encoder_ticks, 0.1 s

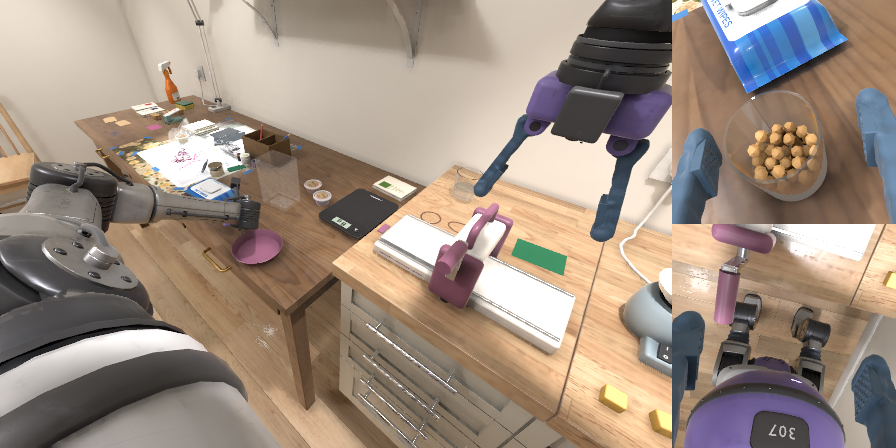R joints 115 -1 -88 73 114 -98 77, 440 68 1131, 0 0 -100, 0 -100 0, 100. L joints 31 77 -64 79 14 -64 -64, 411 769 784, 21 84 -50, 97 -24 0, 92. Torso joints 209. Camera 103 58 1309, 57 52 -63, 67 -74 0
3357,2037,1047,2883,3342,929,2919,100,2396,2924,1315,2947,2206,1323,1320,92,209

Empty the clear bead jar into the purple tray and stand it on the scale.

3357,2037,1047,2883,3342,929,2919,100,2395,2927,1315,2950,2205,1323,1321,92,209
